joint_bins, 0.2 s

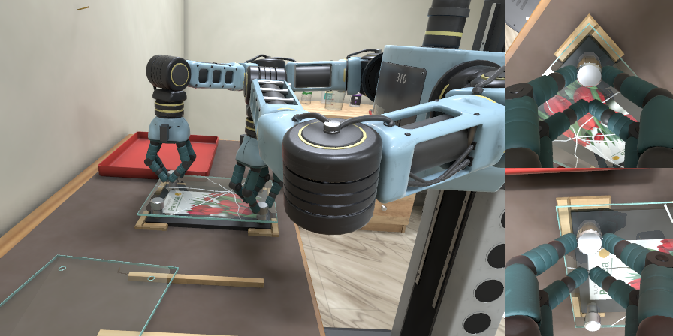R joints 83 14 -80 65 80 -95 -127, 559 -58 819, 0 0 -100, -100 4 0, 20, tips 19 -17 131, 19 19 131, -19 8 128, -19 -8 128. L joints 77 30 -79 117 -99 99 129, 372 53 818, 0 0 -100, 72 69 0, 19, tips 19 18 130, 19 -17 131, -19 -6 127, -19 6 127. Torso joints 560. Base. Camera 409 670 1118, -4 -94 -35, -100 2 7

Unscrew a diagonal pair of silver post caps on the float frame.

128 134 127 139 129 128 53 12 128 127 129 128 130 129 128 128 129 128 129 128 124 133 132 129 126 130 206 10 128 130 129 128 125 130 128 127 129 128 128 128 128 128 128 128
